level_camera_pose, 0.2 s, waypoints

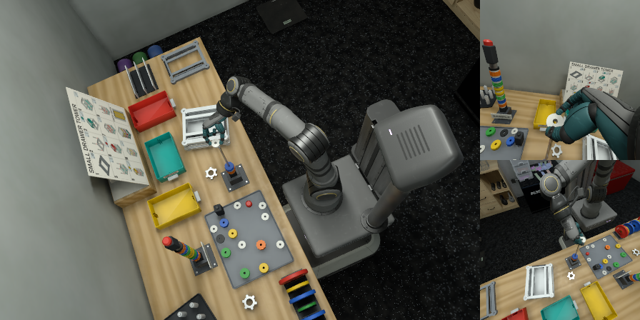R -268 1144 539, 0 84 -55, -100 0 0, 14, tips 13 20 105, 12 58 105, 6 37 56. Base. Camera 2268, -15 92 37, 99 16 0
R433786385500584445400500500014t500500500i500500500m500500500 B500500500

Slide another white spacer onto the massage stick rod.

R434791385499584446400500501000t500505499i501495499
